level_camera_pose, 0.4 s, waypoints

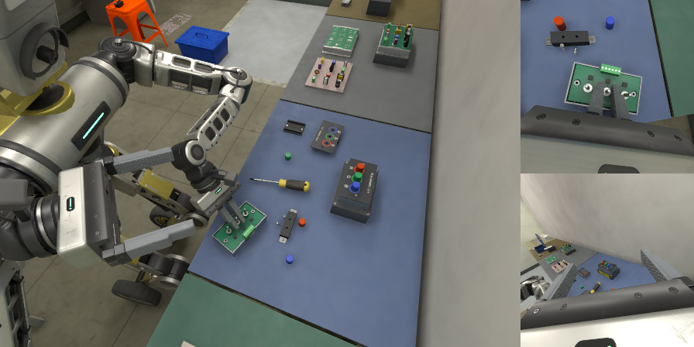R -124 295 190, 92 11 38, 39 -1 -92, 110. L -86 636 310, 45 81 -38, -65 0 -76, 12. Base. Camera 1382, -4 81 58, 100 4 0
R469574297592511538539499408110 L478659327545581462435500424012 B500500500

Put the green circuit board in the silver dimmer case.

L478660328545581462435500424006
